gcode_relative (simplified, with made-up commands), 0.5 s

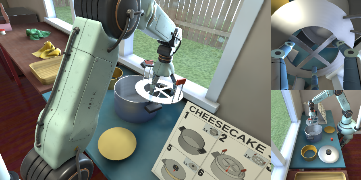R 488 -79 210, 0 -1 -100, 97 -25 0, 112, tips 0 -71 148, 55 26 149, -54 25 150. Base. Camera -126 -226 646, 74 33 -59, 45 -89 6

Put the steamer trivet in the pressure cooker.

G91 G1 X-30.4 Y87.5 Z-12.3 A-0.1 B-0.2 C-1.1 S142.1
